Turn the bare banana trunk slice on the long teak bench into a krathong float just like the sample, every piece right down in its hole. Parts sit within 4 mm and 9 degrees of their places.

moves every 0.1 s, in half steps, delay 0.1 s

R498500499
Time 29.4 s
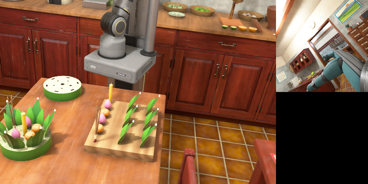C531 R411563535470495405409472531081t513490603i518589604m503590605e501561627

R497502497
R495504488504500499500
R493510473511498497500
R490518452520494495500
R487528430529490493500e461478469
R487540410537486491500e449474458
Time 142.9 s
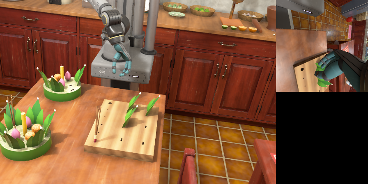C531 R492641516471580447591539510018t512524604i517555605m504555605e442569598

R598510412510528501500
R587514415511530499500
R564518430511530499500
R538522450509528498500
R518518472506520500500
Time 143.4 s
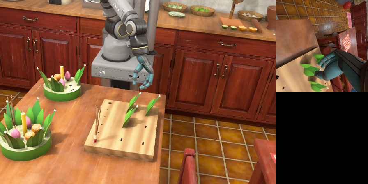C531 R511644499461584462592539494018t512524604i517555605m504555605e464563574

hold
hold
hold
hold
R491516496
R483534493
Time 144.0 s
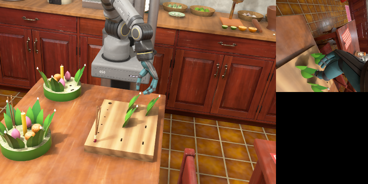C531 R514647495458585468591540487018t512524604i517555605m504555605e467564568

R477546492
R477546494
R481538495
R486528496
R490516497
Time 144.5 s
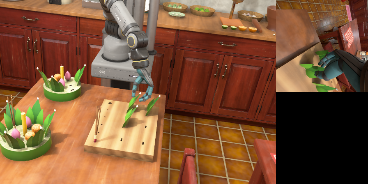C531 R510655494458585468591540487018t512524604i517555605m504555605e465567565

hold
hold
Rt500502500i500497500m500497500
Rt500505500i500494500m500495500
Rm500495500
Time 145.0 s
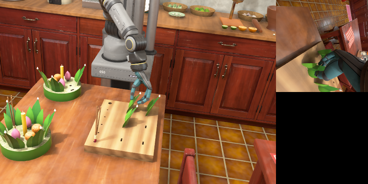C531 R509657494458585468591540487017t512524604i517554606m504554605e465567565

Rt500504500i500494500m500495500
Rt500504500i500494500m500495500
Rt500504500i500494500m500495500
Rt500504500i500495499m500494499
Rt501500500i500497499m500499500
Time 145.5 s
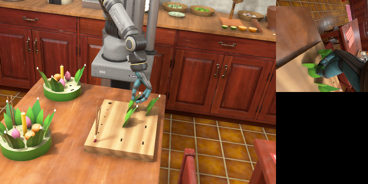C531 R509657494458585468591540487002t512530604i517545606m504545606e465567565

R500498500t501502499i500497499
R500492500
R500482500t500505499i500496499m500499499
R498474499t500504499
R498468499
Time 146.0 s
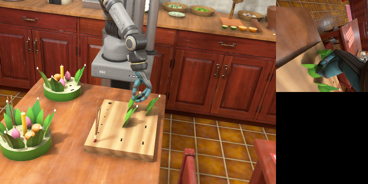C531 R509656494458585468591540487001t513530604i518544606m504545605e465567565

R498464499
R498464499
R500474500
hold
R500494500
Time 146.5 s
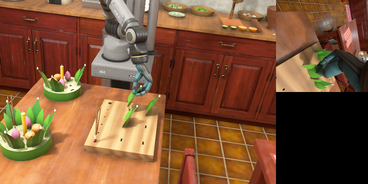C531 R509649494458585468591540487001t513530604i518544606m504544605e465565568

hold
hold
R484486504501512498500
R464472511499522498500
R434462524499530496500
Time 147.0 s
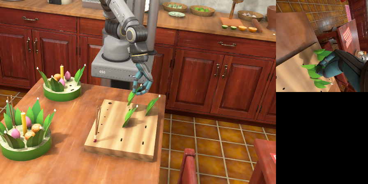C531 R508647494458585470591539484001t512530604i518544606m504545605e465563571

R408464536501532496500
R390470541501532496500e488472584
R382478545501530498500e484480583
R378484546501528498500e477490579
R378488546501526498500e474498576
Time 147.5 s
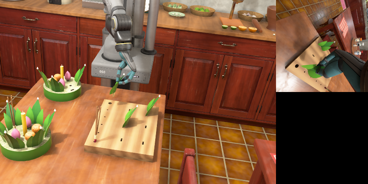C531 R487640502454586479586536463001t512530604i518544606m504545605e463558589

R378492546501526498500
R378496546501526498500
R376502548501528498500
R378506546501530498500
R392516540501534498500
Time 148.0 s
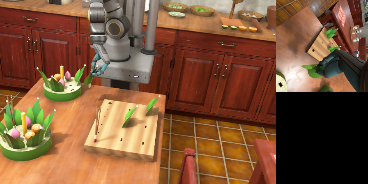C531 R461640513453587488578535447001t512530604i518544606m504545605e456560603

R413526533499534498500
R443536520499526498500
R470538511500516500500
R491528502
hold
